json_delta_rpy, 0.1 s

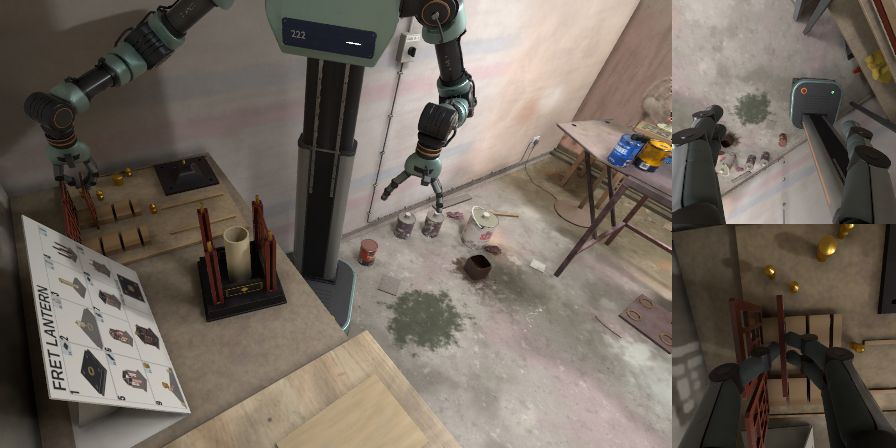R 365 -603 989, -16 -13 -98, -63 78 0, 3, tips 0 -12 146, 12 9 148, -12 8 148. L 269 286 1055, 0 0 -100, 0 -100 0, 126, tips 0 75 145, 12 -74 147, -12 -74 147. Base. Camera 1101 135 1669, -74 -4 -67, -15 98 11

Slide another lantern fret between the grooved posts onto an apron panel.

{"right": {"grip": 0.00, "thumb": {"thumb_x": 0.0, "thumb_y": 5.5, "thumb_z": -2.0}, "index": {"index_x": 0.0, "index_y": -3.1, "index_z": -1.2}, "middle": {"middle_x": 0.0, "middle_y": -2.9, "middle_z": -1.6}}}
